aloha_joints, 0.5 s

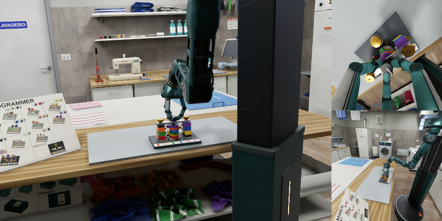R joints 41 11 98 16 -72 157, 421 -254 128, 2 1 -100, -95 31 -1, 21, tips 0 -19 151, 17 10 150, -15 9 149. Torso joints 836. Base. Camera -399 743 473, 64 -74 -23, -76 -64 -5
[0.713, 0.200, 1.708, 0.280, -1.255, 2.747, 0.14, 0.000, -0.019, 0.151, 0.017, 0.010, 0.150, -0.015, 0.009, 0.149, 0.836, 0.000, 0.000, 0.000]

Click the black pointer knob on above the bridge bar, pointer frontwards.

[0.715, 0.197, 1.739, 0.275, -1.291, 2.756, 0.04, 0.000, 0.009, 0.133, -0.018, -0.010, 0.124, 0.018, -0.010, 0.124, 0.836, 0.000, 0.000, 0.000]
